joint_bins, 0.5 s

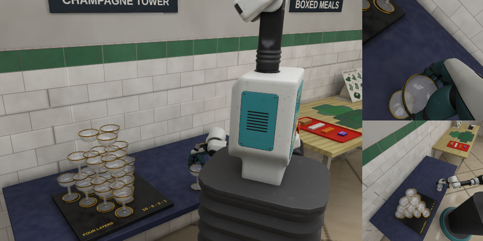R joints -22 26 115 0 -61 42, 339 -372 112, 0 0 -100, 91 -42 0, 79, tips 15 2 126, 21 95 126, 3 97 125, -13 93 122, -28 94 107. Torso joints 440. Base. Camera -160 860 825, 41 -85 -33, -90 -43 0

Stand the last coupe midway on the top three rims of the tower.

159 128 165 142 64 114 170 128 128 128 128 128 128 128 128 128 128 127 128 128 128 128 128 128 128 128
